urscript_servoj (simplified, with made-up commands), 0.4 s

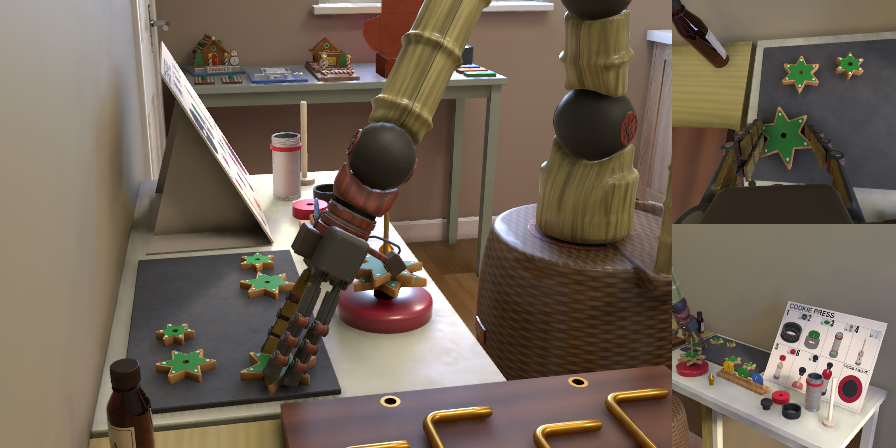R joints -38 10 36 98 -54 12 80, 562 359 33, 47 16 -87, 17 -98 -9, 67. Torso joints 228. Camera 563 1211 512, -8 -94 -34, -100 8 0
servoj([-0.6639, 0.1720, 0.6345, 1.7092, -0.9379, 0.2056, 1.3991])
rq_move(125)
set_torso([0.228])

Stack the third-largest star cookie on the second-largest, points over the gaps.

servoj([-0.6553, 0.1821, 0.3477, 1.8838, -0.6118, 0.2674, 1.0460])
rq_move(133)
